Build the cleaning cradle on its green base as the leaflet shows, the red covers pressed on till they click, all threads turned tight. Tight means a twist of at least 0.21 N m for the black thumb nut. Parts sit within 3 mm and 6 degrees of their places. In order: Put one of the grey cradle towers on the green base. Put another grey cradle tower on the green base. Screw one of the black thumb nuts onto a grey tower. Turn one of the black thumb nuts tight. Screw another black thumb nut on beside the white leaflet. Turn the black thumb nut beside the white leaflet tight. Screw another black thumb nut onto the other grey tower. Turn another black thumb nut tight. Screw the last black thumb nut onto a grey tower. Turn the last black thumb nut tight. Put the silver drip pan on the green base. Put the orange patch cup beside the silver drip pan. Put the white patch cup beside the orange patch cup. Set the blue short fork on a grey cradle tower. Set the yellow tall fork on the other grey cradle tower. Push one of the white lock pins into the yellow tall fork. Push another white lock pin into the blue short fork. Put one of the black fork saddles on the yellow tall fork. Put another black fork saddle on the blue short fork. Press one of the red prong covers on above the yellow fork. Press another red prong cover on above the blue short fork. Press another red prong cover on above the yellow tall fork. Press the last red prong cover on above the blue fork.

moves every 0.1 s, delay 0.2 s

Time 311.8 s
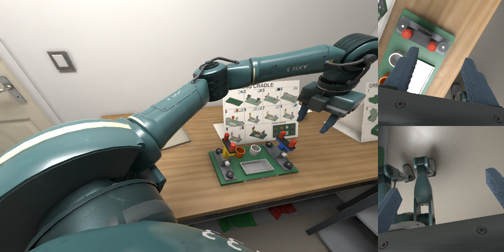C538 R605540219500600500564500423110e583495148 L597559333522597511542500409062e511527337 E549537

L505490468499500503500
L503500478499500502500
L502503488
hold
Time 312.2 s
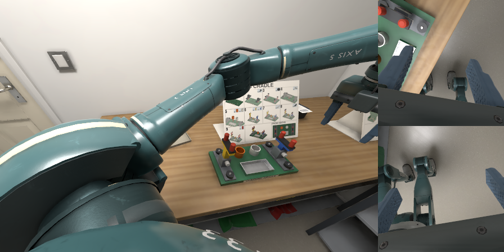C538 R605540219500600500564500423110e583495148 L599552317516598508542501409070e519521327 E549537

hold
hold
hold
hold
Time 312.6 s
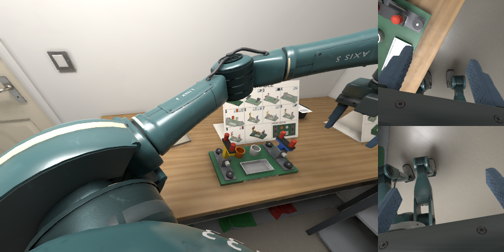C538 R605540219500600500564500423110e583495148 L599553314516598508542500409070e520521326 E549537

hold
hold
hold
hold
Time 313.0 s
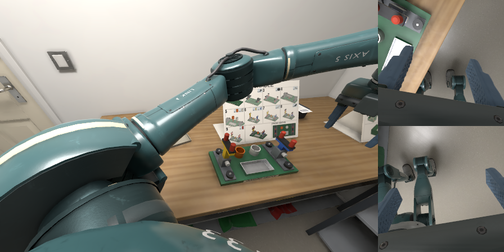C538 R605540219500600500564500423110e583495148 L599553315516598508542500409070e520521326 E549537

hold
hold
hold
hold
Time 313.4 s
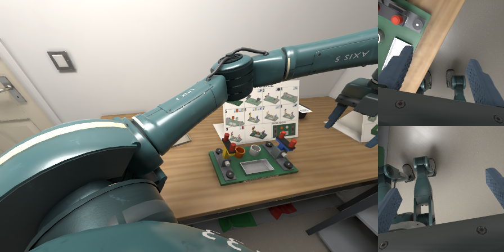C538 R605540219500600500564500423110e583495148 L599553315516598508542500409070e520521326 E549537

done
